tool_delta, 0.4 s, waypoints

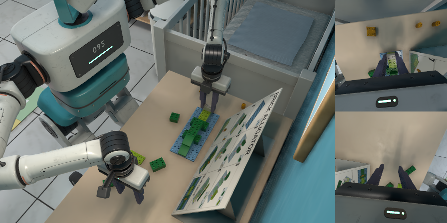R -141 860 361, 0 100 0, -87 0 49, 54. L 116 931 732, 0 100 0, 87 0 -50, 30. Base. Camera 977, -3 79 61, 100 4 0

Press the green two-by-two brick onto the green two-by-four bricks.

R500500499 L500500500500500500524 B500500500
